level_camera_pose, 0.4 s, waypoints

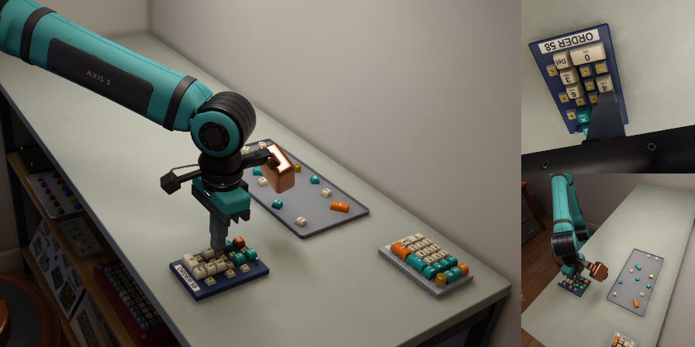R -22 619 808, 1 100 0, -56 1 83, 0. Camera 658, 4 51 86, 100 -8 0
R495655452501600500444501583000

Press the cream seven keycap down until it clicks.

R496651453500600500444500583000
